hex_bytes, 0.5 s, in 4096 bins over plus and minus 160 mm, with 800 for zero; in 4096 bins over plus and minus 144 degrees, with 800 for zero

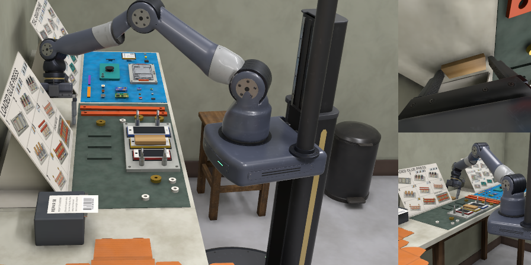R -395 885 1829, 6 93 -37, 99 -1 14, 104. Base. Camera 900, 3 44 90, 100 -7 0

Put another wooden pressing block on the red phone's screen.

7E98017D4800800800413800800800
